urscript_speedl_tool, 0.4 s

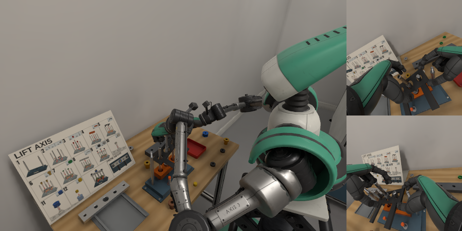R 26 548 712, -51 60 -62, -76 3 65, 45, tips 16 24 126, 22 83 127, 6 86 125, -10 40 66, -21 39 59. L -20 525 659, 11 98 17, 79 2 -61, 66, tips 16 -6 124, 24 -87 125, 7 -88 125, -10 -40 64, -22 -40 59. Base. Camera 1498, 1 51 86, 100 -1 0

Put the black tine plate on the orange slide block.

speedl(in_tool([-0.099, 0.002, 0.073, 0.00, 0.00, 0.00]), a=5) # right
rq_move(174) # right
set_thumb([0.000, 0.000, 0.000]) # right
set_index([0.000, 0.000, 0.000]) # right
set_middle([0.000, 0.000, 0.000]) # right
set_ring([0.000, 0.000, 0.000]) # right
set_little([0.000, 0.000, 0.000]) # right
speedl(in_tool([0.011, -0.010, -0.121, 0.00, -0.01, 0.06]), a=5) # left
rq_move(80) # left
set_thumb([0.000, 0.000, 0.000]) # left
set_index([0.000, 0.000, 0.000]) # left
set_middle([0.000, 0.000, 0.000]) # left
set_ring([0.000, 0.000, 0.003]) # left
set_little([0.000, 0.000, 0.000]) # left
set_base([0.000, 0.000, 0.000])
